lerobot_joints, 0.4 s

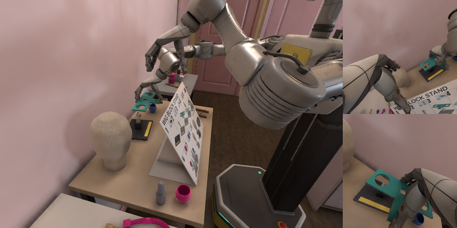R joints 76 31 -64 72 -129 70 -116, 749 -7 161, -1 10 -100, 100 -6 -1, 104, tips 8 -17 129, 25 112 135, 7 112 135, -11 112 131. L joints 73 59 -42 123 65 -101 70, 628 191 399, 0 0 -100, -100 0 0, 104, tips 9 10 133, 25 -112 135, 7 -113 135, -11 -113 131. Torso joints 658. Base. Camera 556 786 558, 7 -86 -50, -99 -11 5
{"right_j1.pos": 76.4, "right_j2.pos": 31.4, "right_j3.pos": -64.3, "right_j4.pos": 72.4, "right_j5.pos": -129.0, "right_j6.pos": 69.6, "right_j7.pos": -115.8, "right_grip.pos": 100, "right_thumb_x.pos": 7.9, "right_thumb_y.pos": -17.3, "right_thumb_z.pos": 129.0, "right_index_x.pos": 25.4, "right_index_y.pos": 111.7, "right_index_z.pos": 134.7, "right_middle_x.pos": 6.9, "right_middle_y.pos": 111.7, "right_middle_z.pos": 135.1, "right_ring_x.pos": -10.9, "right_ring_y.pos": 112.4, "right_ring_z.pos": 131.1, "left_j1.pos": 72.9, "left_j2.pos": 58.9, "left_j3.pos": -42.2, "left_j4.pos": 123.0, "left_j5.pos": 65.5, "left_j6.pos": -100.6, "left_j7.pos": 70.3, "left_grip.pos": 100, "left_thumb_x.pos": 8.8, "left_thumb_y.pos": 9.9, "left_thumb_z.pos": 133.1, "left_index_x.pos": 24.9, "left_index_y.pos": -112.5, "left_index_z.pos": 134.8, "left_middle_x.pos": 6.5, "left_middle_y.pos": -112.6, "left_middle_z.pos": 135.3, "left_ring_x.pos": -11.4, "left_ring_y.pos": -113.2, "left_ring_z.pos": 131.3, "t1.pos": 657.7, "forward.pos": 0.0, "left.pos": 0.0, "turn_left.pos": 0.0}

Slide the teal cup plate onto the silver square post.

{"right_j1.pos": 76.9, "right_j2.pos": 23.1, "right_j3.pos": -65.2, "right_j4.pos": 61.1, "right_j5.pos": -129.2, "right_j6.pos": 62.6, "right_j7.pos": -122.5, "right_grip.pos": 95, "right_thumb_x.pos": 5.0, "right_thumb_y.pos": 6.9, "right_thumb_z.pos": 132.9, "right_index_x.pos": 24.1, "right_index_y.pos": 89.9, "right_index_z.pos": 138.4, "right_middle_x.pos": 6.7, "right_middle_y.pos": 101.9, "right_middle_z.pos": 135.9, "right_ring_x.pos": -10.9, "right_ring_y.pos": 106.8, "right_ring_z.pos": 133.1, "left_j1.pos": 72.9, "left_j2.pos": 58.9, "left_j3.pos": -42.1, "left_j4.pos": 123.1, "left_j5.pos": 65.5, "left_j6.pos": -100.6, "left_j7.pos": 70.4, "left_grip.pos": 100, "left_thumb_x.pos": 8.8, "left_thumb_y.pos": 9.9, "left_thumb_z.pos": 133.1, "left_index_x.pos": 24.9, "left_index_y.pos": -112.5, "left_index_z.pos": 134.8, "left_middle_x.pos": 6.5, "left_middle_y.pos": -112.6, "left_middle_z.pos": 135.3, "left_ring_x.pos": -11.4, "left_ring_y.pos": -113.2, "left_ring_z.pos": 131.3, "t1.pos": 657.7, "forward.pos": 0.2, "left.pos": 0.1, "turn_left.pos": 0.0}
